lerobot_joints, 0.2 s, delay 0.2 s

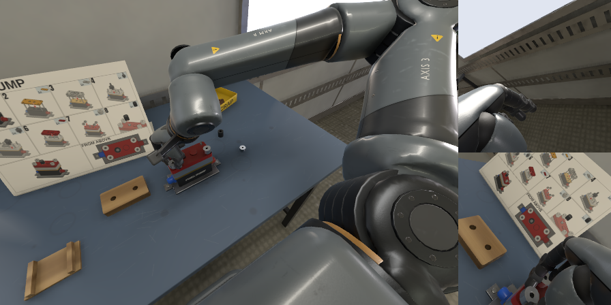R joints 107 80 -92 131 -100 57 -119, 429 -64 939, -1 1 -100, 94 34 -1, 4, tips 15 33 123, 25 62 124, 6 45 63, -14 42 56. L joints -35 59 64 135 60 -101 45, 312 566 1011, 0 1 -100, -70 -71 -1, 96, tips 17 13 122, 29 -106 123, 6 -107 125, -18 -107 121. Torso joints 533. Base. Camera 117 -41 1286, 57 -35 -74, -52 -85 0
{"right_j1.pos": 107.5, "right_j2.pos": 80.0, "right_j3.pos": -91.6, "right_j4.pos": 131.0, "right_j5.pos": -100.0, "right_j6.pos": 56.9, "right_j7.pos": -119.2, "right_grip.pos": 5, "right_thumb_x.pos": 15.0, "right_thumb_y.pos": 32.8, "right_thumb_z.pos": 122.9, "right_index_x.pos": 24.9, "right_index_y.pos": 62.5, "right_index_z.pos": 124.4, "right_middle_x.pos": 5.6, "right_middle_y.pos": 44.9, "right_middle_z.pos": 63.0, "right_ring_x.pos": -13.5, "right_ring_y.pos": 42.4, "right_ring_z.pos": 56.3, "left_j1.pos": -35.4, "left_j2.pos": 59.2, "left_j3.pos": 64.3, "left_j4.pos": 134.7, "left_j5.pos": 60.4, "left_j6.pos": -100.8, "left_j7.pos": 44.6, "left_grip.pos": 100, "left_thumb_x.pos": 16.9, "left_thumb_y.pos": 12.7, "left_thumb_z.pos": 122.0, "left_index_x.pos": 29.1, "left_index_y.pos": -106.0, "left_index_z.pos": 123.5, "left_middle_x.pos": 5.6, "left_middle_y.pos": -106.9, "left_middle_z.pos": 124.6, "left_ring_x.pos": -18.0, "left_ring_y.pos": -107.0, "left_ring_z.pos": 121.0, "t1.pos": 532.6, "forward.pos": 0.0, "left.pos": 0.0, "turn_left.pos": 0.0}

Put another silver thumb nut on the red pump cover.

{"right_j1.pos": 113.7, "right_j2.pos": 58.8, "right_j3.pos": -92.0, "right_j4.pos": 122.9, "right_j5.pos": -98.5, "right_j6.pos": 90.1, "right_j7.pos": -63.8, "right_grip.pos": 0, "right_thumb_x.pos": 22.2, "right_thumb_y.pos": 55.7, "right_thumb_z.pos": 113.9, "right_index_x.pos": 22.9, "right_index_y.pos": 37.8, "right_index_z.pos": 113.5, "right_middle_x.pos": 5.6, "right_middle_y.pos": 44.9, "right_middle_z.pos": 62.9, "right_ring_x.pos": -13.4, "right_ring_y.pos": 42.5, "right_ring_z.pos": 56.2, "left_j1.pos": -35.4, "left_j2.pos": 59.3, "left_j3.pos": 64.3, "left_j4.pos": 134.6, "left_j5.pos": 60.4, "left_j6.pos": -100.9, "left_j7.pos": 44.6, "left_grip.pos": 100, "left_thumb_x.pos": 16.9, "left_thumb_y.pos": 12.7, "left_thumb_z.pos": 122.0, "left_index_x.pos": 29.1, "left_index_y.pos": -106.0, "left_index_z.pos": 123.5, "left_middle_x.pos": 5.6, "left_middle_y.pos": -106.9, "left_middle_z.pos": 124.6, "left_ring_x.pos": -18.0, "left_ring_y.pos": -107.0, "left_ring_z.pos": 121.0, "t1.pos": 532.2, "forward.pos": -0.1, "left.pos": 0.0, "turn_left.pos": 0.0}
